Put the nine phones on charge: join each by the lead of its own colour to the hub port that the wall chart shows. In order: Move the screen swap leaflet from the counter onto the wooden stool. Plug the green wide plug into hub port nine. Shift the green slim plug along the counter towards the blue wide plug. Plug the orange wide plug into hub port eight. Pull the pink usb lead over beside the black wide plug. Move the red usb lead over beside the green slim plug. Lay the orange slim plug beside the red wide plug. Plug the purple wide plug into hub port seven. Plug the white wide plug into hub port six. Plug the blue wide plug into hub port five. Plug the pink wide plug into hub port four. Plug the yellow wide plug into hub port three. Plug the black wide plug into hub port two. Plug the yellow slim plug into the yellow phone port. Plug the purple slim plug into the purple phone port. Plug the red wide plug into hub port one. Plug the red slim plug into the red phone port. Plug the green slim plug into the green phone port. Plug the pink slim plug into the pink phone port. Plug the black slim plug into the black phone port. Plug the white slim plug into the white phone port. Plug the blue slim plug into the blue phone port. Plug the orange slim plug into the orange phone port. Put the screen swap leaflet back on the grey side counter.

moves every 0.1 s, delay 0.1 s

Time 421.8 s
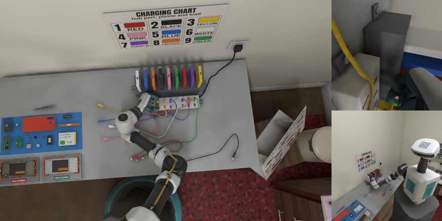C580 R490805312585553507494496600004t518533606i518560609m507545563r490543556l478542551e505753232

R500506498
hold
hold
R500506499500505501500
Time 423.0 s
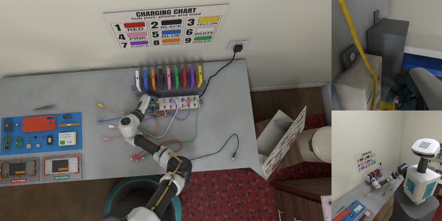C580 R490806312582555514487494599004t518533606i518560609m507545563r490543556l478542551e509752231

R500506499499506499500
hold
hold
R504506500494497510500
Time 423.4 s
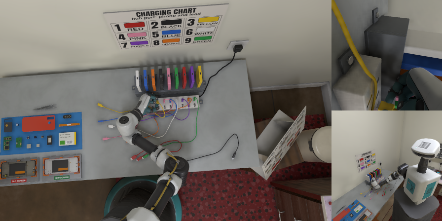C580 R490806312583555511491493599004t518533607i518559609m507545563r490543556l478542551e507753231

R505506501490494519500
R504506500490498515500
R502507499494505507500
R501508498498511502500
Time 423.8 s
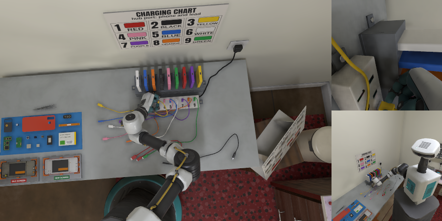C580 R490806313570570510486500599004t518533607i518559609m507545563r490543556l478542551e517739238

R502508499498515500500
R502508499
R503509498497501499500t503524484i506476482m500500499
R503510498497497499500
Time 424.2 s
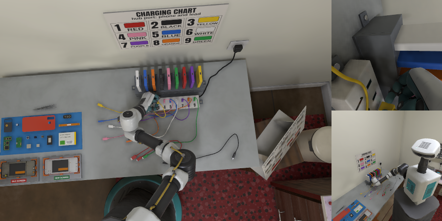C580 R489806312570571503498498600004t518533607i518560609m507545563r490543556l478542551e514743238

R503510498497497499500
R502510498497498499500
hold
hold
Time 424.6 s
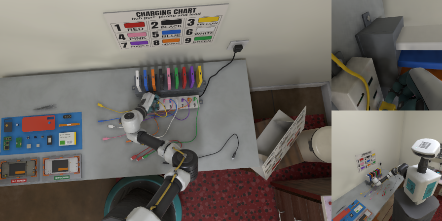C580 R490807312570571507493498600004t518533606i518560609m507545562r490543556l478542551e516741238

R501504499
R500499499t501518490i504481488
R500498499t500507497i501493497
Rt500499500i500501500
